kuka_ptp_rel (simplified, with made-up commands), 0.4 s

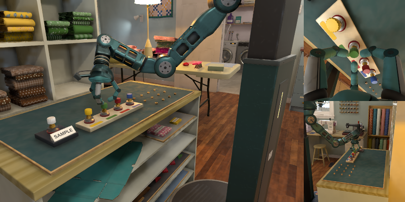R joints -44 36 82 42 -108 113, 376 388 863, 0 0 -100, 62 -78 0, 32, tips 0 -25 137, 21 12 136, -21 12 136. Torso joints 623. Base. Camera -338 844 1145, 66 -68 -32, -72 -69 -1

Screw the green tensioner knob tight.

PTP_REL {A1 -0.28, A2 0.60, A3 -5.31, A4 0.16, A5 -0.74, A6 -8.14}
GRIP(26.8)
SET_thumb({thumb_x 0.0, thumb_y 3.9, thumb_z -1.6})
SET_index({index_x -3.3, index_y -1.5, index_z -0.1})
SET_middle({middle_x 2.8, middle_y -1.2, middle_z -0.1})
